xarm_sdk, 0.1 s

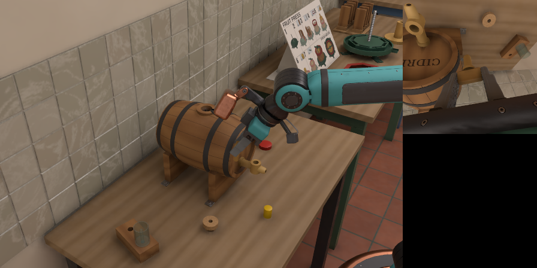R 556 250 238, 51 21 -84, -37 93 1, 39. Camera 56 1030 898, 52 -65 -56, -78 -62 -1
arm.set_servo_cartesian([555.7, 250.3, 238.2, 179.5, 33.2, -158.7])
arm.set_gripper_position(298)

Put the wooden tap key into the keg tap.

arm.set_servo_cartesian([545.7, 176.0, 221.4, 180.3, 32.9, -170.8])
arm.set_gripper_position(4)
